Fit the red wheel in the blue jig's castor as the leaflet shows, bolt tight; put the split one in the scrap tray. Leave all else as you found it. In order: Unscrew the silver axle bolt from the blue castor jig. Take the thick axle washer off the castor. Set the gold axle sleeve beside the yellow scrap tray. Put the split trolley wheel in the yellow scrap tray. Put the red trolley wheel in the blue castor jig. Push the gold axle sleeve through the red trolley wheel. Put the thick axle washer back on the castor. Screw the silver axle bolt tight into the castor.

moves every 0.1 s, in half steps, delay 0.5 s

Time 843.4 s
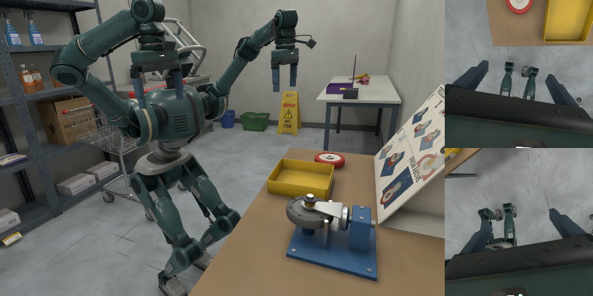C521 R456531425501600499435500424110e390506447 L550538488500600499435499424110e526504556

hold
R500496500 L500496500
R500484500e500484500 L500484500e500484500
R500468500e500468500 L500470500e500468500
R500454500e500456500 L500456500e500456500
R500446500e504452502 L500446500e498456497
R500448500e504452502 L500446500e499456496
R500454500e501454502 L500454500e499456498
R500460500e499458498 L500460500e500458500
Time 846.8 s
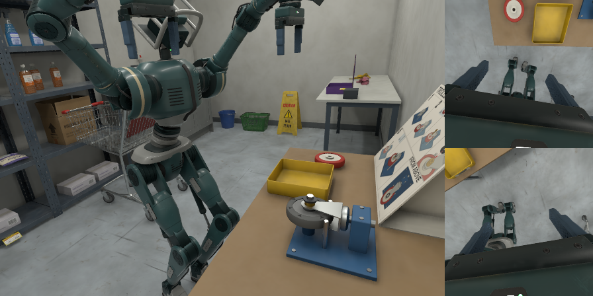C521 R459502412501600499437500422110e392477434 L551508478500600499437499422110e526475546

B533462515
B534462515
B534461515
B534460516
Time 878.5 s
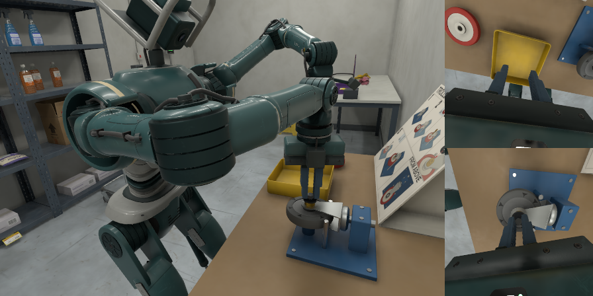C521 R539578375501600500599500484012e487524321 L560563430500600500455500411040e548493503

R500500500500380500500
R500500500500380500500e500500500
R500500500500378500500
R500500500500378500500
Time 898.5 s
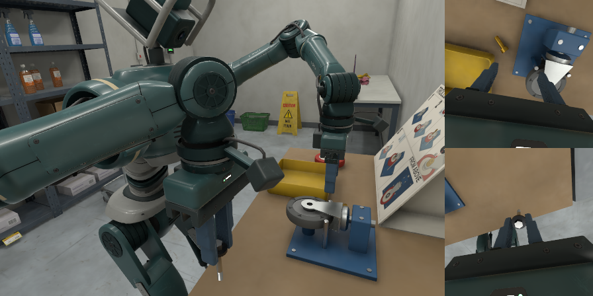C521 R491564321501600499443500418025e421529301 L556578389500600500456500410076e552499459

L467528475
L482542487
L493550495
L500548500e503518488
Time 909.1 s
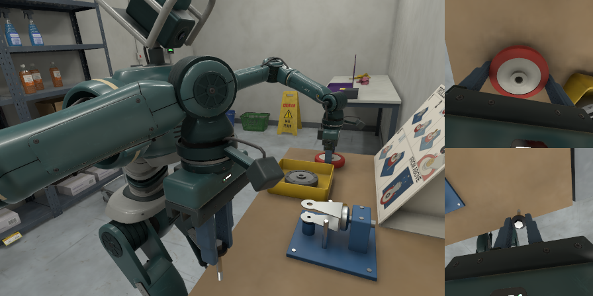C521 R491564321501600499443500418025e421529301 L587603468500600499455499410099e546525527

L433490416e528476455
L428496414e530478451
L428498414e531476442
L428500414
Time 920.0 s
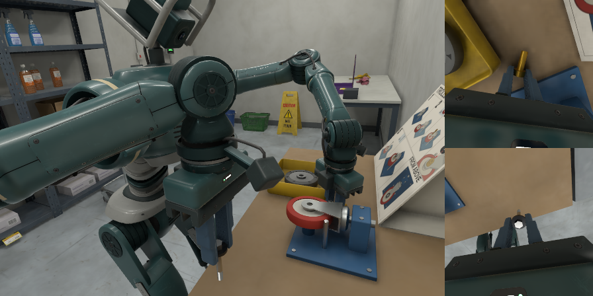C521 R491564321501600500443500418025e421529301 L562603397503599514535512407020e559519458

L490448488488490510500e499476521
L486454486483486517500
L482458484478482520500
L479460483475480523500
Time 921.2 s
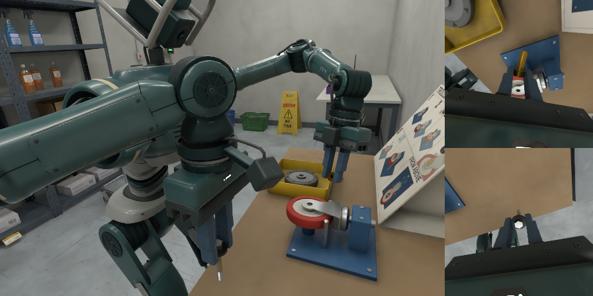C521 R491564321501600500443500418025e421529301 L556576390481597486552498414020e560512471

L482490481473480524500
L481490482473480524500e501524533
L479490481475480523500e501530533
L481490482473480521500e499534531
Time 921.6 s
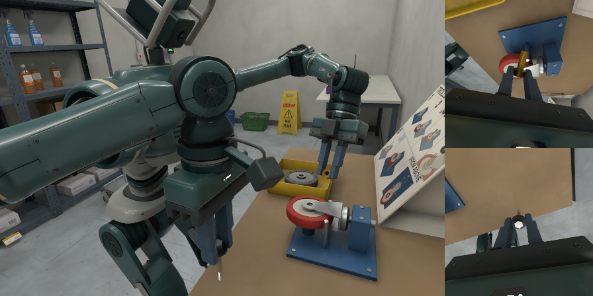C521 R491564321501600500443500418025e421529301 L552572386470589465564491423020e561517479

L481492482473482521500
L482492484472480522500
L482488481473480524500
L482488484475480523500
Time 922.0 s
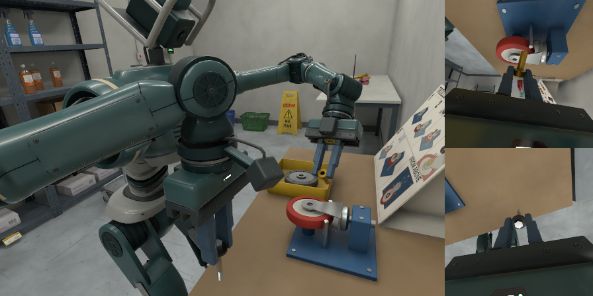C521 R491564321501600500443500418025e421529301 L548570382462574445575490435020e562523487

L482490484475482523500
L485492484472482522500
L489496486473482521500
L490506490481486515500
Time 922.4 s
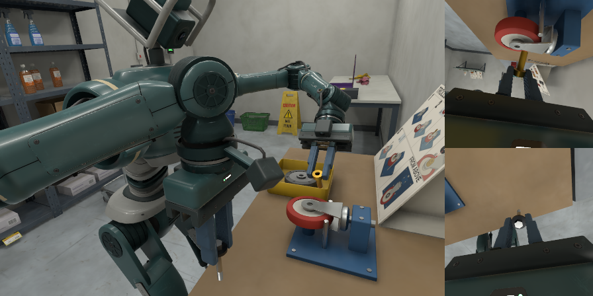C521 R491564321501600500443500418025e421529301 L544568379461556427585491448020e562530493

L489516493489492509500
L493526495495496504500
L498528497
L500520500
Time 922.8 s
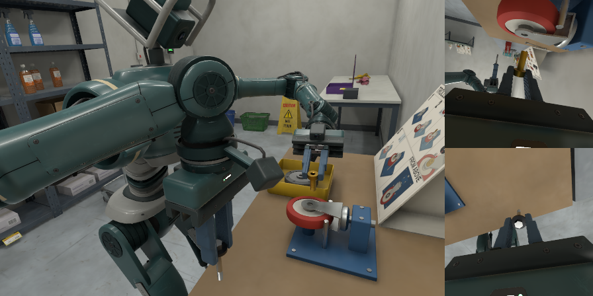C521 R491564321501600500443500418025e421529301 L540566375464534413592498461020e561540497

hold
hold
hold
L501500502
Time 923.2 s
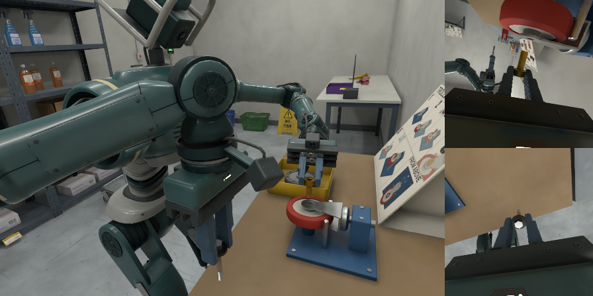C521 R491564321501600500443500418025e421529301 L539569373469523408595501468020e559548498

L502500503
L505502503
L505502503
L504504502
L501506502
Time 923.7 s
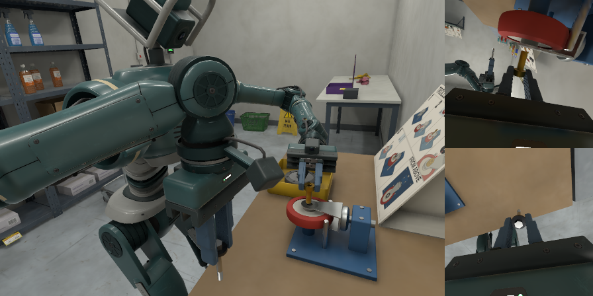C521 R491564321501600500443500418025e421529301 L539571373469523408595501468020e559550498

L500510500
L500512500
L500512500
L500512500
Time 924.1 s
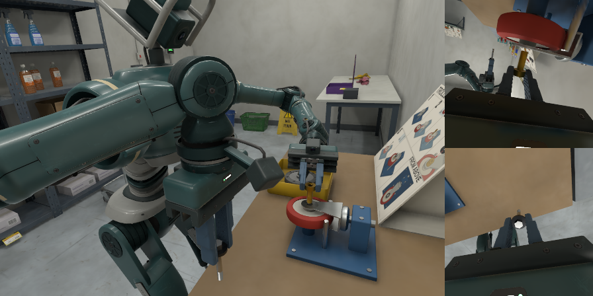C521 R491564321501600500443500418025e421529301 L539572374469523408595501468020e558551499

L500512500
L500512500
L500512500
L500512500
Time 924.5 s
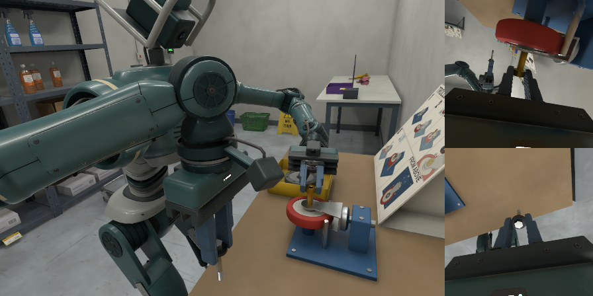C521 R491564321501600500443500418025e421529301 L540573374469523408595501468020e558553499

L500512500
L500510500
L500512500
L497512500
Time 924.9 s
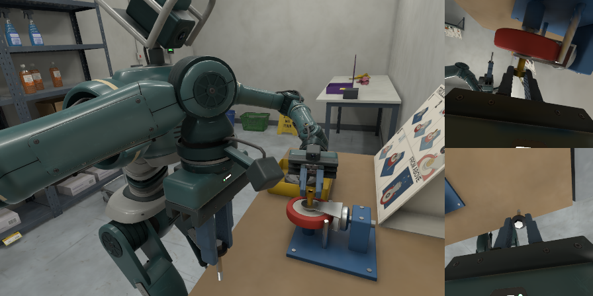C521 R491564321501600500443500418025e421529301 L540576374469523408595501468020e557555499

L500510500
L500506500
hold
hold
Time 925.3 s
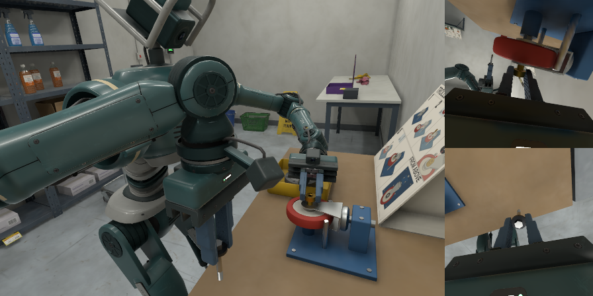C521 R491564321501600500443500418025e421529301 L540578374469523408595501468020e557557499

R510500512500496500500 L500502500501500502513
R524500527500490500500 L500498500
R539500543500484500500 L504486505
R552500556500480500500 L508470514
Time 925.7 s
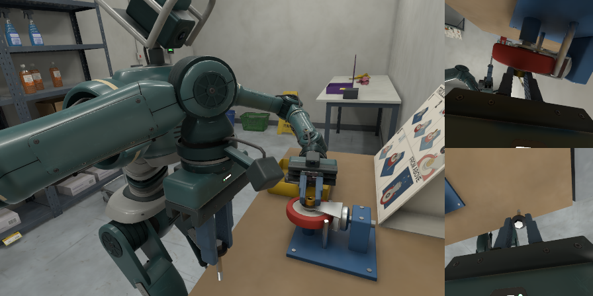C521 R491564321501600499443500418025e421529301 L540580374469523408595501468020e556558499

R559498568500474500500 L511462527
R564498574500472500500 L514462540
R568498576502472499500e601484514 L520468563
R570500577502472499500 L525474585
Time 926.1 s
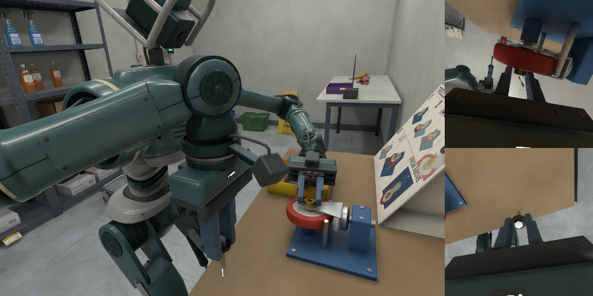C521 R493564324501600499446500416025e424529300 L539580374469523408595502468031e556558499

R568498576502472499500 L526480597
R570500577500472500500 L528480603
R568500576500472500500 L530478604498500501500e448474585
R566500576500472497500 L527478604e446466579
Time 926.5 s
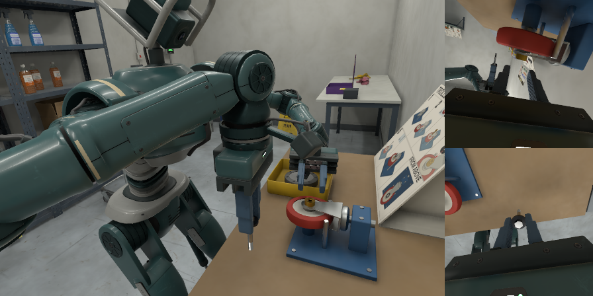C521 R505564337501600499461500408025e442528300 L542574379469523408595502468033e556554504

R567498574500472497500 L527480598
R563498570500474500500 L524482588
R553502560500476500500 L521486568
R541506544502482499500 L513490546
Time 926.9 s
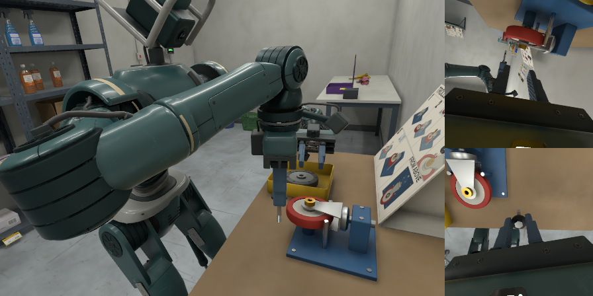C521 R518563351501600500478500402025e463526306 L546569396469524408595502469033e548551522

R524514527502490499500 L506496523
R512520511
R504516505 L500500500
hold
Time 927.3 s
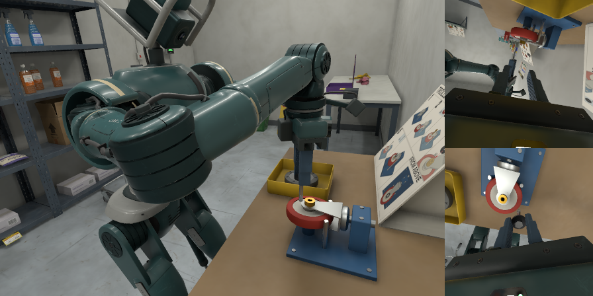C521 R533563368500600500501500400025e482525317 L553564419469523408595502469033e537544537

hold
hold
R499504498
R500508500
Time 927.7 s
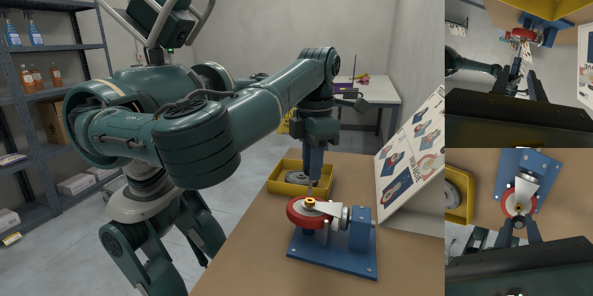C521 R539566375500600500509500400025e488526322 L554563426469523408595502468033e533541540

R500510500
R500510500
R500510500
R500510500
R500510500
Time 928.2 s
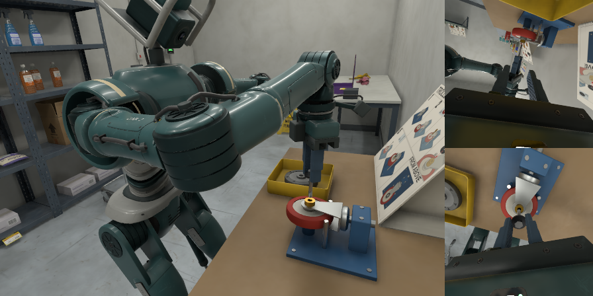C521 R540567375501600500509500400025e488526322 L554563426469523408595502468033e533541540

R500510500
hold
hold
hold
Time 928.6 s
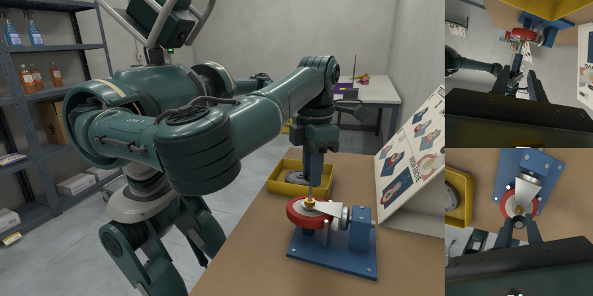C521 R540569375501600500509500400025e488527322 L554563426469523408595502468033e533541540

R500510500
R500524500e499504498
R500532500
R500532500
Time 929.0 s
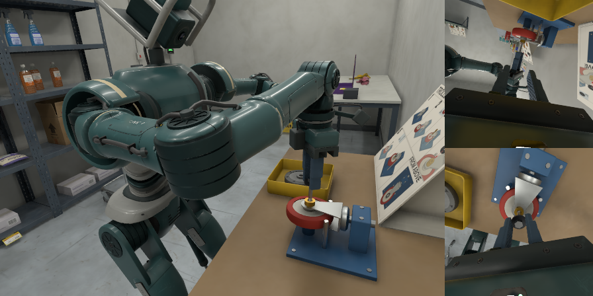C521 R540571375500600500509500400025e488528322 L554563426469523408595502468033e533541540

R498526501
R500520500
R500514500
R500512500
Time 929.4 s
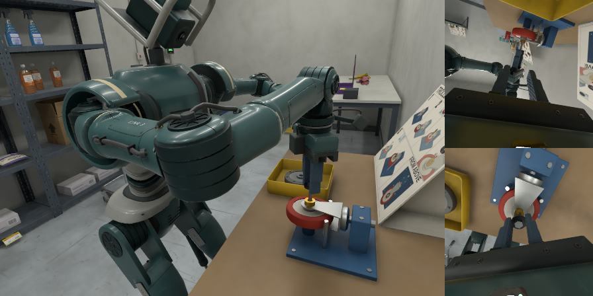C521 R540574375501600500509500400025e488529321 L554563426469523408595502468033e533541540

R500510500
R500510500
hold
hold
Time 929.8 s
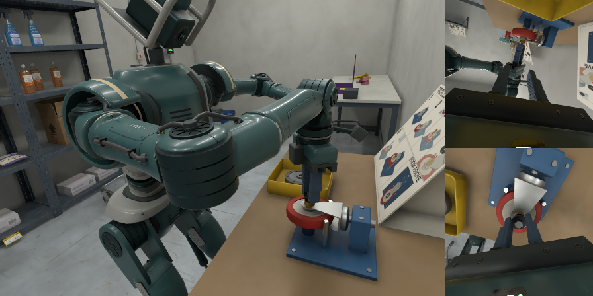C521 R540579375501600500509500400025e488531321 L554563426469523408595502468033e533541540

hold
R500502500500498500510
R500502500500498500509
R500500500500500500500
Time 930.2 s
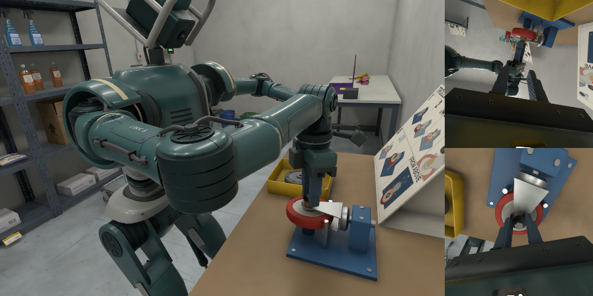C521 R540581375501600500509500400025e487533321 L554563426469523408595502468033e533541540

hold
R500496500
R500488500500502500500
R500482500
R500480500500502500500
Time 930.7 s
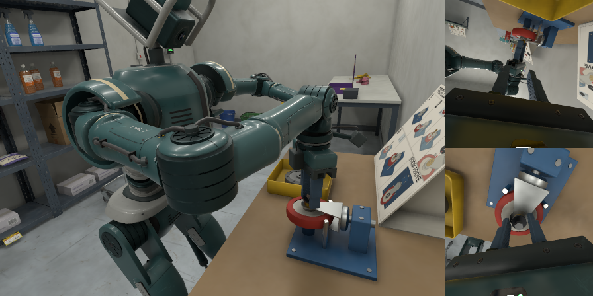C521 R540582375501600500510500401034e487533321 L554563426469523408595502468033e533541540

R500486500500502500466
hold
hold
hold
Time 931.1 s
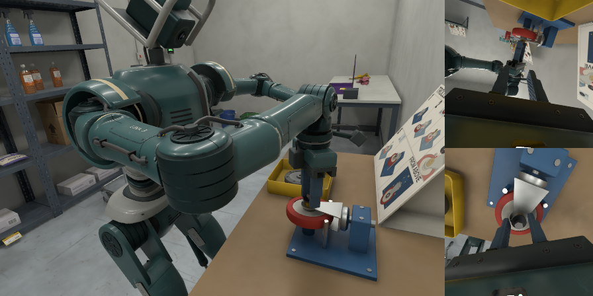C521 R540581375501600500509500400034e487532321 L554563426469523408595502468033e533541540

hold
hold
R499500498500524500500
R499500498500568500500
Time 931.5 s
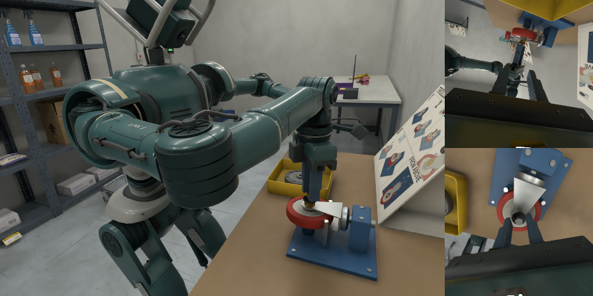C521 R540578375501600500508500400022e487531321 L554563426469523408595502468033e533541540

R499502498498602501500
R500502500498614501500
R500502500498616501500
R500502500500616500500
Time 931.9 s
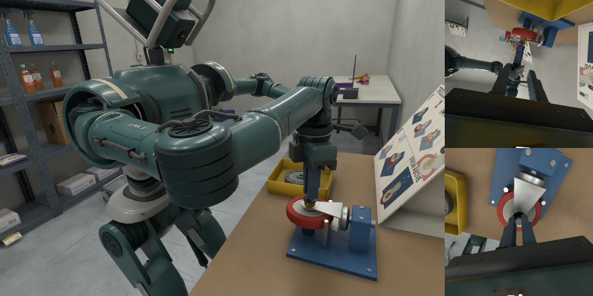C521 R540578375501600500508500400012e488531321 L554563426469523408595502468033e533541540

R500502500500616500500
R500502500500614500500
R500502500500614500500
R500502500498614501500e501492502
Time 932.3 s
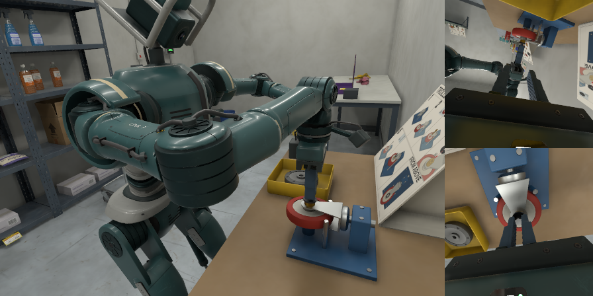C521 R540578375501600500458500409012e488531321 L554563426469523408595502468033e533541540

R500502500498614501500
R500502500500616500500
R502502499500616500500
R502502499500616500500
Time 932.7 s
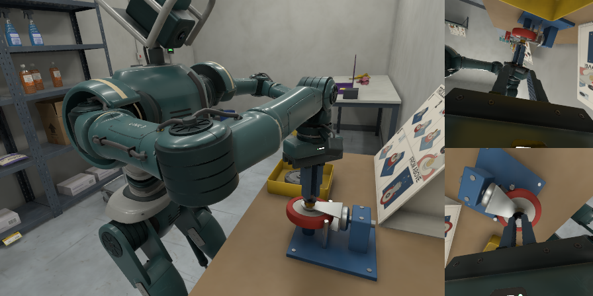C521 R539578375501600499402501480012e488530321 L554563426469523408595502468033e533541540

R502502499500614500500
R502502499500614500500
R502502499498616501500
R502502499498614501500e501492502
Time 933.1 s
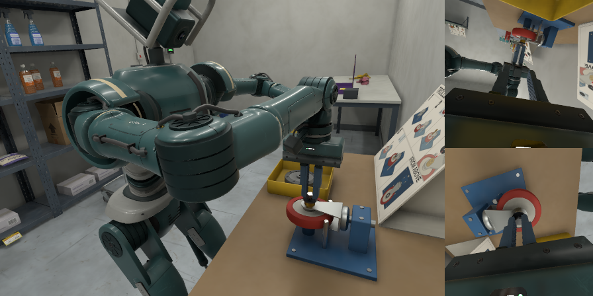C521 R539578375500600499418501558012e488529321 L554563426469523408595502468033e533541540

R502502499500616500500
R502502499500616500500
R502502499498616501500
R502502499498616501500
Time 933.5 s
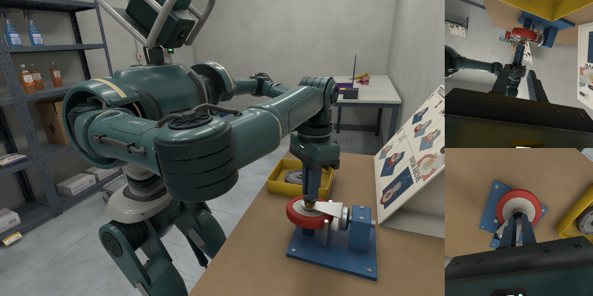C521 R539578375500600500488500599012e488529321 L554563426469523408595502468033e533541540

R502502499498616501500e497486500
R502502499498614501500
R502502499498592501500
R502502499500548500500
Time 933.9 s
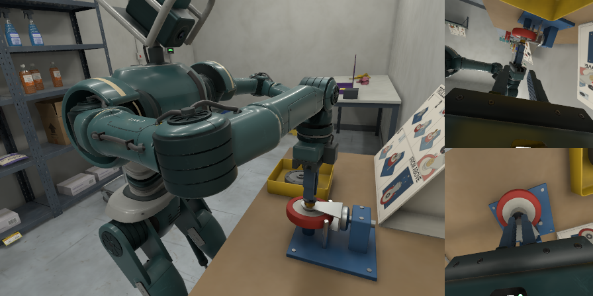C521 R539578375500600501564500576012e487528321 L554563426469523408595502468033e533541540

hold
hold
R502502499500500500510
hold
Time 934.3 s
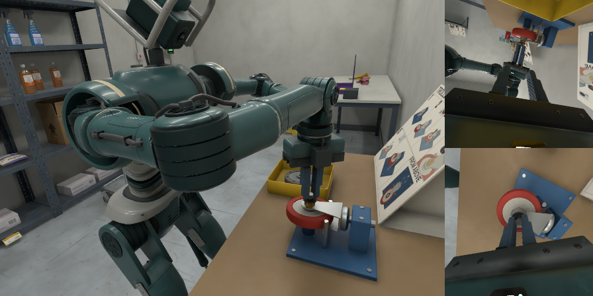C521 R539578375500600501599500515012e487526321 L554563426469523408595502468033e533542540

hold
hold
R500498500500490500500
R500498500500450500500
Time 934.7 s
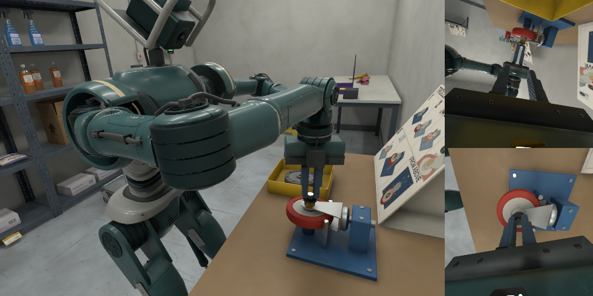C521 R540578375500600501599500483012e487526321 L554563426469523408595502468033e533542540

R500500500500408500500
R498500501500384500500
R498500501500378500500
R500500500502378499500
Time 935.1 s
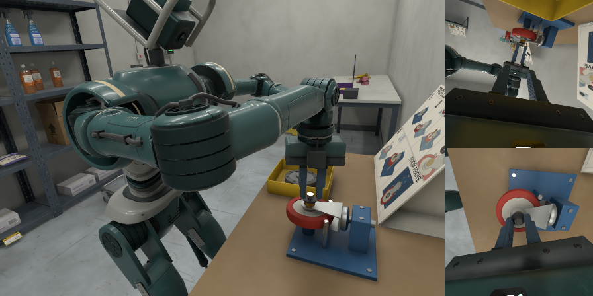C521 R540578375500600501599500483022e487526321 L554563426469523408595502468033e533542540

R500500500502378499500
R499500498500380500500
R500500500500378500500
R500500500502378499500
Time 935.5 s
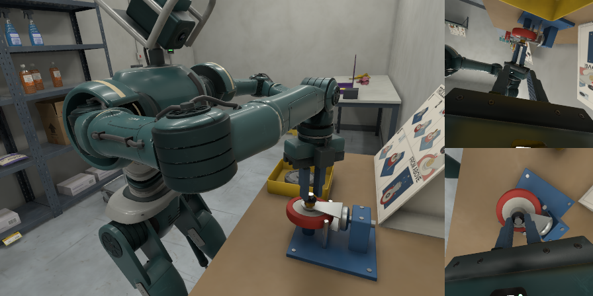C521 R540578375499600500593500537022e487527321 L554563426469523408595502468033e533542540

R500500500502378499500
R500502500500378500500e499498498
R500502500500380500500
R502500499502380499500
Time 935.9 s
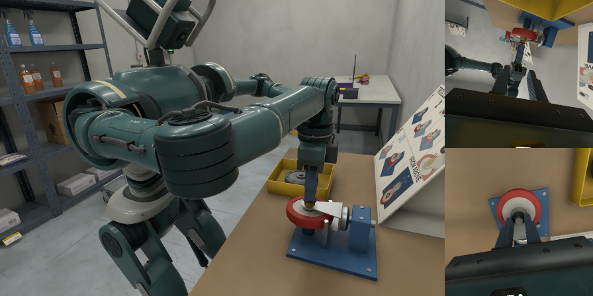C521 R539578375499600500532500595022e488528321 L554563426469523408595502468033e533542540

R500500500502378499500
R500500500500378500500
R500500500500380500500
R500500500500378500500
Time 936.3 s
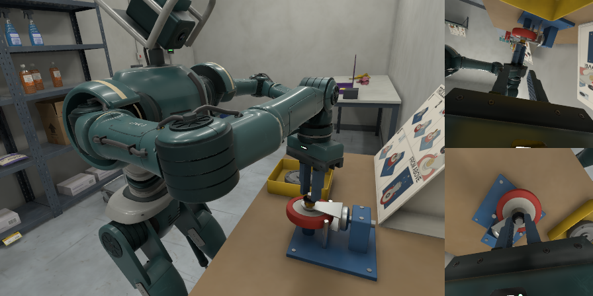C521 R539578375499600499447500585022e488529322 L554563426469523408595502468033e533542540

R500500500500378500500
R500500500500378500500
R500500500500378500500
R500500500500378500500
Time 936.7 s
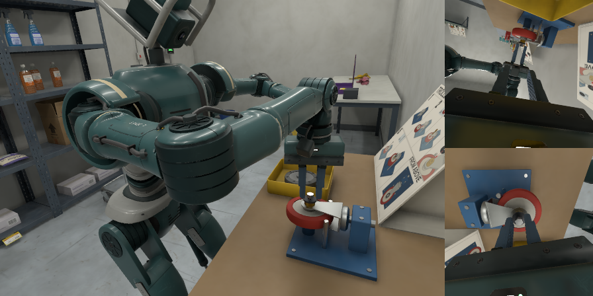C521 R539578375500600499403501525022e488530321 L554563426469523408595502468033e533541540

R500500500500378500500
R500500500500380500500
R500500500500386500478e500498500
R500500500500426500500
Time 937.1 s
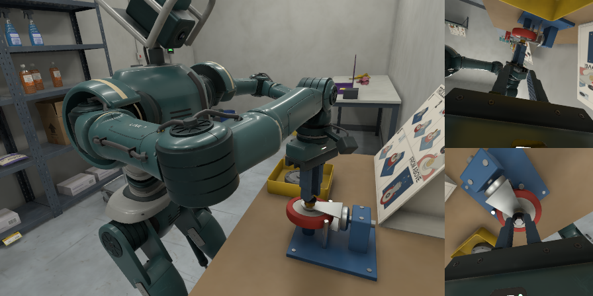C521 R540578375501600499419500442022e488531321 L554563426469523408595502468033e533541540

hold
hold
R500500500500508500500
R500500500500548500500
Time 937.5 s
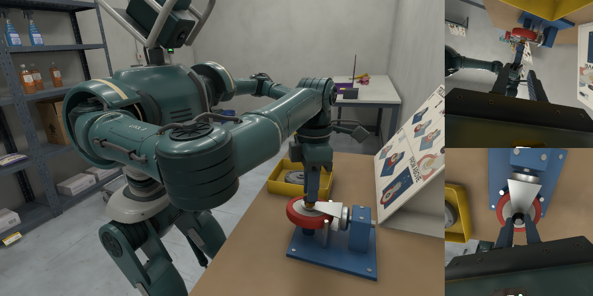C521 R540578375501600500492500400022e488532321 L554563426469523408595502468033e533541540

R500500500500592500500
R500500500500616500500
R500500500500622500500
R500500500500622500500
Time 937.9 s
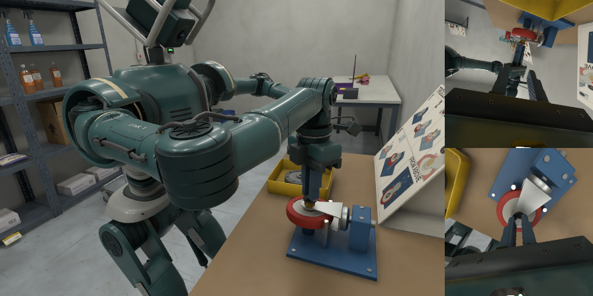C521 R540578375501600500535500406012e487531321 L554563426469523408595502468033e533541540

R500500500500620500500e501494502
R500500500500620500500
R500500500500620500500
R500500500500622500500
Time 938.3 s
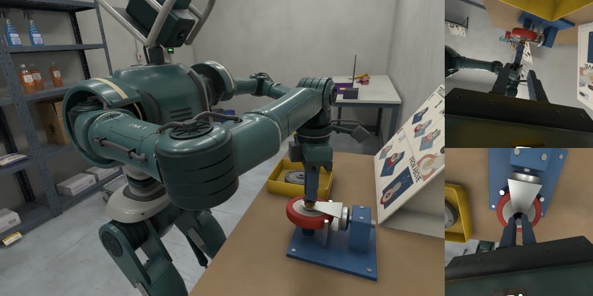C521 R540578375501600500481500402012e488531321 L554563426469523408595502468033e533541540

R500500500500622500500
R500500500500622500500e501492502
R500500500500620500500
R502500499500620500500
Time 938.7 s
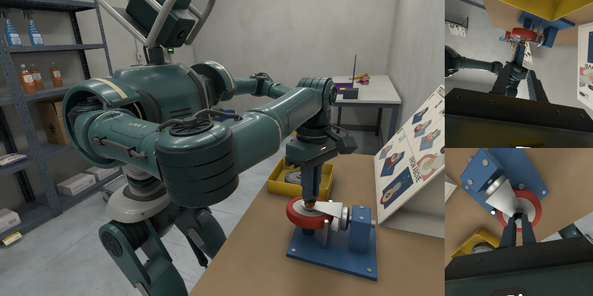C521 R540578375501600499413500451012e488531321 L554563426469523408595502468033e533541540

R502500499500622500500
R502500499500624500500
R502500499500622500500
R502500499500622500500e501492502
